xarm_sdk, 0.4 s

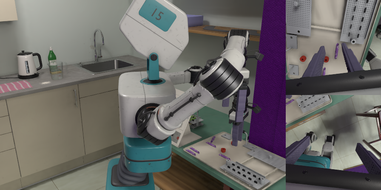R 342 -147 406, 0 0 -100, 0 -100 0, 128. L 490 133 122, 3 4 -100, -66 -75 -5, 46. Base. Camera -27 -1095 821, 5 94 -34, 100 -6 -2
right.set_servo_cartesian([342.4, -147.3, 406.2, 180.0, 0.0, 0.0])
right.set_gripper_position(850)
left.set_servo_cartesian([489.9, 133.1, 121.6, -177.0, 0.3, -41.3])
left.set_gripper_position(304)
base.move(0.0, 0.0, 0.0)

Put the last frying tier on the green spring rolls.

right.set_servo_cartesian([342.4, -147.3, 406.1, 180.0, 0.0, 0.0])
left.set_servo_cartesian([487.5, 35.4, 104.9, -179.3, 0.1, -55.0])
base.move(-0.3, 0.1, 0.0)
